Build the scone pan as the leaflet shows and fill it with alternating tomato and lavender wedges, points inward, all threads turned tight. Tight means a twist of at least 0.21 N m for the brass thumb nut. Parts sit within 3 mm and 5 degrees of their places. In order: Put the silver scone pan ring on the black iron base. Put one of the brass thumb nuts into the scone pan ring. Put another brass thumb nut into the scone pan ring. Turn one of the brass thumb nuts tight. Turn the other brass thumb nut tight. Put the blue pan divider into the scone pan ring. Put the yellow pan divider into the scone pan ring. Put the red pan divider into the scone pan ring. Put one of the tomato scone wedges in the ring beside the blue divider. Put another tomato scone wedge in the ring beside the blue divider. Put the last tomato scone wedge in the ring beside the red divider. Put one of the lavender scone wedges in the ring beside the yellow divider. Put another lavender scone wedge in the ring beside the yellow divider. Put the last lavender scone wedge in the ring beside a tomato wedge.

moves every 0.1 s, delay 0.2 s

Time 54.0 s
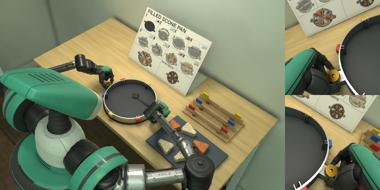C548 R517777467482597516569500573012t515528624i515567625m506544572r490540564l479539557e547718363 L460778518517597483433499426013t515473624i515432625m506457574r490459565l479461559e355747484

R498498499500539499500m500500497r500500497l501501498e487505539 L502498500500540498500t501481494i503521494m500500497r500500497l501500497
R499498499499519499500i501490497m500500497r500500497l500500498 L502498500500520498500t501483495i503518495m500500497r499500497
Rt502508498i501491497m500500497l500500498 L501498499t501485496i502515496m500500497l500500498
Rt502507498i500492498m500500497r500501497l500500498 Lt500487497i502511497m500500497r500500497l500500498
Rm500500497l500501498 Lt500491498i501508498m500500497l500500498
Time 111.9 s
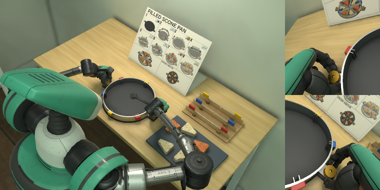C548 R516777470485598508546499589026t515526624i524567625m506567625r490540566l479539559e547719366 L459777520517598496479500402026t515473624i523433625m506432624r490460566l479461559e364755485

R500500500499500500500t506540480i497479492m499480492r500500497 Lm499519492r500500497l501500497
Rr500500497l501501498 Lm499520492r500500497
Rt506539481r500500497l500500498 Lr500500497l500500498
Rt505537483i496481493m500482492r500500497l500500498 Lr500499497l500500498
Rt505533485i496483494m500484493l500500498 Lt504463482i497516494m501519492l500500498
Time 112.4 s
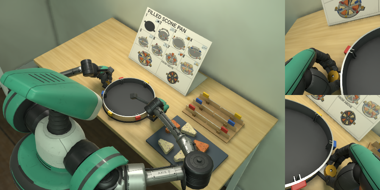C548 R516777470485599508546500589020t514530624i525565625m506565624r490540562l479540556e547719366 L459777519517598496479500402020t516470623i524437624m505434624r490460561l479461555e364755485

Rt504530488i496485495m500486494r500501497l500501498 Lt504464483i497515495m501518492r500499497l500499498
R500500500500501500500t504526490i497486496m499488495l500501498 L499500501500501500500t503466485m500517493
R500500500500508500500t504525491i498487496l500501498 L499500501500508500500t503467485i497514495m499516493r500499498l500499499
R500500500500515500500t504524491m499489495r500501499 L499500502500515500500t503468486i497514495l500499499
R500500500500519500500i498487496l500501499 L499500502500518500500t502469487i497513496m500515494r500499499
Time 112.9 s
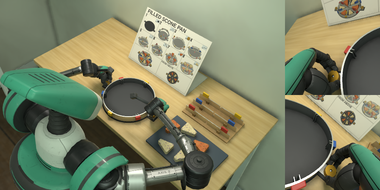C548 R516777470485599508548500588021t515529624i524566625m506565625r490541557l478541552e546719367 L459777519517598496476500403020t516470623i524437624m506434624r490459557l478460552e362754485

R500500500500520500500m500488495r499501499 L500500502500519500500t500469487r499499499l500499499
R500500500500520500500t508527490i497486495m500486494r499501499e497499514 L500500501500520500500t498469487m501513495
R500500500500519500500t510530489i497484495m500485494r500502499 L500500501500520500500
R500499500500519500500t511530488i497484494 L501500501500520499500t494470487r500499500
R500499500500518500500t513530488r500501500 L501499500499518499500
